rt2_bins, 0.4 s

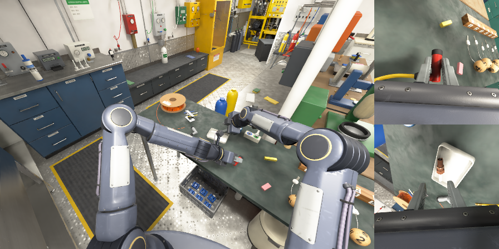R 688 -32 95, 45 39 -81, -86 -6 -51, 39. L 499 -107 76, 35 -75 -56, -53 -65 54, 20. Base. Camera 55 22 653, 72 19 -67, 25 -97 0

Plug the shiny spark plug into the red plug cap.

0 126 99 136 167 127 85 165 128 128 128 128 128 128 255 128 128 128
